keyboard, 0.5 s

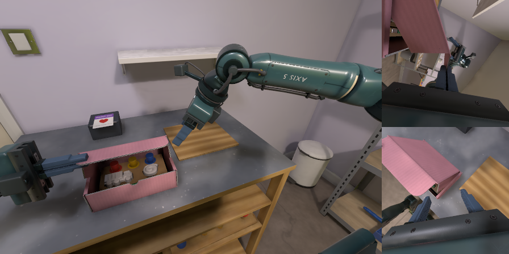R -23 234 370, -49 85 19, 23 -8 97, 73. L -231 240 261, 94 0 35, -6 -98 17, 2. Base. Head -21 31. Camera 414, 0 51 86, 100 0 0

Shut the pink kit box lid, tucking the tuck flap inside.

R> a67 r1 s18 k7 q26 l12 z31 L> a3 f26 w4 i37 j14 x2
